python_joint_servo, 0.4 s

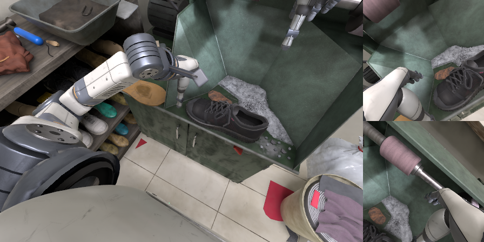R joints 107 18 -74 89 -109 98 -114, 491 -8 321, 0 0 -100, 100 1 0, 96, tips 15 -12 123, 21 106 124, 4 106 125, -13 107 122, -28 104 102. L joints 24 50 -20 140 40 -93 49, 397 167 132, 8 -10 -99, -100 4 -8, 96, tips 15 12 123, 21 -106 124, 4 -106 125, -13 -107 122, -28 -104 102. Torso joints 497. Camera 98 32 511, 44 24 -87, 48 -88 0
right.servo_j([1.865, 0.321, -1.293, 1.550, -1.906, 1.717, -1.992])
right.gripper.move(0.096)
right.move_thumb(0.015, -0.012, 0.123)
right.move_index(0.021, 0.106, 0.124)
right.move_middle(0.004, 0.106, 0.125)
right.move_ring(-0.013, 0.107, 0.122)
right.move_little(-0.028, 0.104, 0.102)
left.servo_j([0.416, 0.872, -0.347, 2.436, 0.695, -1.617, 0.856])
left.gripper.move(0.096)
left.move_thumb(0.015, 0.012, 0.123)
left.move_index(0.021, -0.106, 0.124)
left.move_middle(0.004, -0.106, 0.125)
left.move_ring(-0.013, -0.107, 0.122)
left.move_little(-0.028, -0.104, 0.102)
torso.move(0.497)

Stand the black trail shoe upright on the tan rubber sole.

left.servo_j([0.738, 0.473, -0.737, 2.247, 0.452, -1.893, 0.948])
